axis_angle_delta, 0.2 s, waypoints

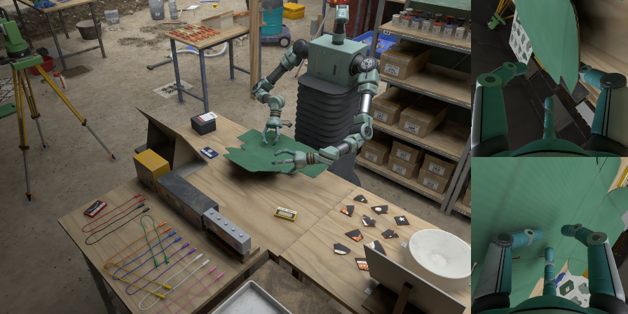R 492 -62 807, 60 37 -71, 77 -1 64, 38, tips 0 -21 144, 26 15 147, -26 15 147. L 703 147 894, 54 -80 -26, -2 29 -96, 82, tips 0 50 147, 42 -24 147, -42 -24 147. Base. Camera 1852 1063 2030, -55 -58 -60, -70 71 -4

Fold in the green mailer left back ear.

right position: -0.3 -0.3 -1.2; rotation: -0.84 0.32 0.43 1.5; gripper: 6.4; thumb: 0.0 -3.9 0.5; index: 0.0 0.0 0.0; middle: 0.0 0.0 0.0
left position: -6.9 1.3 7.2; rotation: -0.41 0.27 -0.87 17.4; gripper: 8.1; thumb: 0.0 -0.4 0.0; index: 0.0 0.0 0.0; middle: 0.0 0.0 0.0
base: 0.1 0.0 0.0
